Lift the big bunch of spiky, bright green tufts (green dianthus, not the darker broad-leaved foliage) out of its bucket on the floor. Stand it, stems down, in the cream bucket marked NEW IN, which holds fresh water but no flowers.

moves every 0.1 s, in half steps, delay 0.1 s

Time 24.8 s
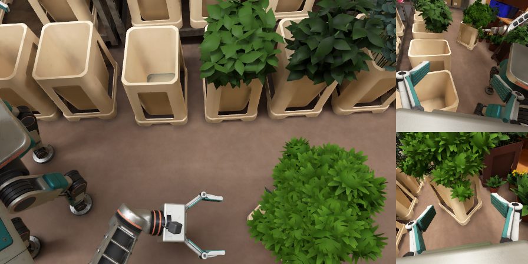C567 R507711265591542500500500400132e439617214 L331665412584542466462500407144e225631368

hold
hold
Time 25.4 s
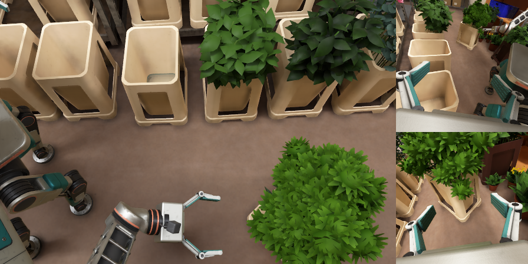C567 R506710265590544500500500400132e441614214 L331665412584542466462500407144e225631368

hold
hold
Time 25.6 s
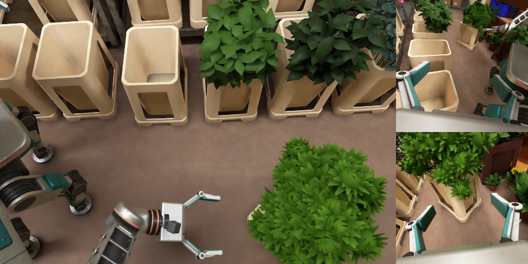C567 R506710265590544500500500400132e441614214 L331665412584542466462500407144e225631368

hold
hold
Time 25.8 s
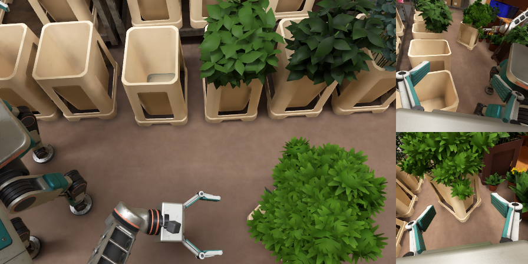C567 R506710265590544500500500400132e441614214 L331665412584542466462500407144e225631368

hold
hold
